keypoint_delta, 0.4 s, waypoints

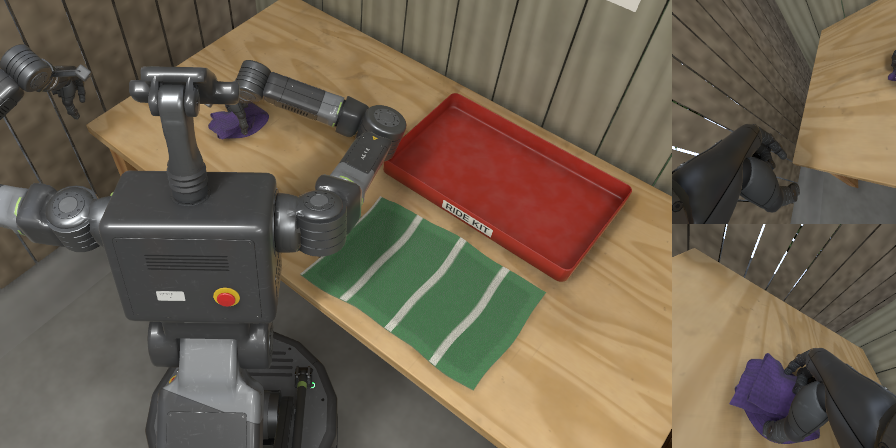R -246 1149 1185, 0 100 0, -50 0 87, 49, tips 15 3 124, 15 90 125, 6 43 74, -10 40 66, -21 40 59. L -591 1039 1114, 0 100 0, -2 0 -100, 24, tips 15 -20 124, 15 -73 125, 7 -44 74, -10 -40 66, -21 -39 59. Base. Camera 1968, 0 80 60, 100 0 0

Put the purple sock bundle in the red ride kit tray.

R501505500498500505502500497t500503500i501496500m500500500r500500500l500500500 L500500500500500496500500504t500500500i500499501m500500500l499500500 B500500500
